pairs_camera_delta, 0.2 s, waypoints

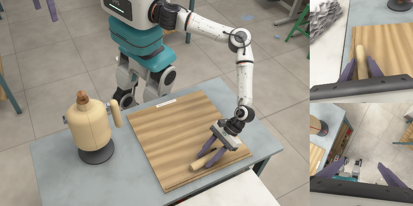R -472 -395 1216, -1 66 75, -71 -53 46, 128. L 210 239 1183, -53 76 38, -51 -64 57, 47. Base. Camera 1078, 0 -66 -75

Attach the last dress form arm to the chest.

L: position x=+0 y=+0 z=+0 rotation rx=+0.0 ry=+0.4 rz=-0.3 grip=-40
